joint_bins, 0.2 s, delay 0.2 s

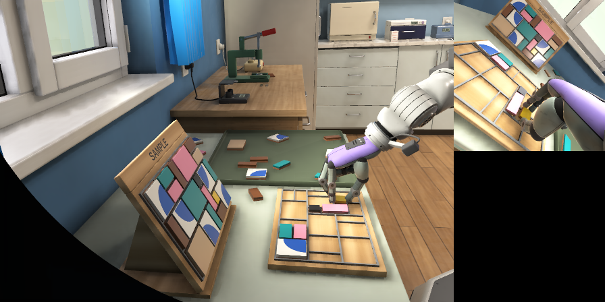R joints -35 77 66 -36 -50 55, 615 299 818, 7 -6 -100, 99 -8 8, 19, tips 14 31 122, 23 64 123, 7 64 123, -8 29 65, -17 31 57. Torso joints 630. Base. Camera 777 1093 1205, 9 -94 -33, -100 -8 -4

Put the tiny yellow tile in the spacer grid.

128 128 128 129 128 128 11 128 128 128 128 128 128 128 128 128 128 128 128 128 128 128 128 128 128 128
